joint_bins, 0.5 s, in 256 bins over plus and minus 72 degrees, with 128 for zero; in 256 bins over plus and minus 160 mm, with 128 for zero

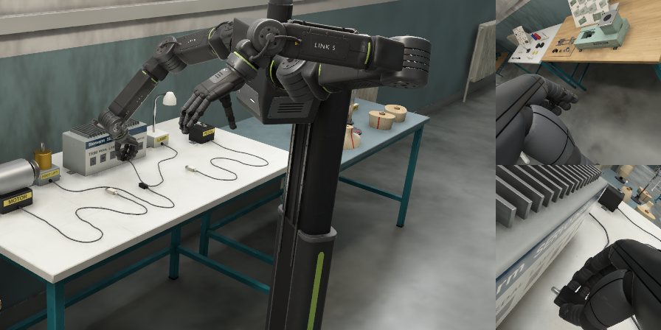R joints 52 61 -104 65 -116 73 -11, 335 -580 60, 8 -19 -98, -80 -60 5, 13, tips 13 25 104, 18 51 106, 4 50 105, -10 45 102, -24 46 92. L joints 50 119 -35 122 105 -59 16, 370 432 525, 0 0 -100, -100 0 0, 81, tips 13 10 103, 18 -89 104, 3 -90 105, -11 -90 102, -24 -88 86. Torso joints 921. Base. Camera 762 1580 936, -36 -86 -37, -93 35 9

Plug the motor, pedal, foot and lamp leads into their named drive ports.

127 123 130 113 132 125 118 1 128 128 128 128 128 128 128 128 128 128 128 128 128 128 128 128 128 128 128 128 128 128 255 128 128 128 128 128 128 128 128 128 128 128 128 128 128 128 128 128 128 128
